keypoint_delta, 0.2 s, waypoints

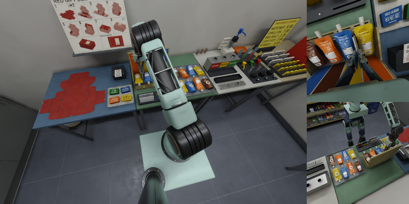R -102 638 677, 0 100 0, -98 0 -21, 3. Base. Camera 757, 0 87 50, 100 0 0

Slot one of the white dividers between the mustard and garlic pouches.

R500503500497500499505500501 B500500500
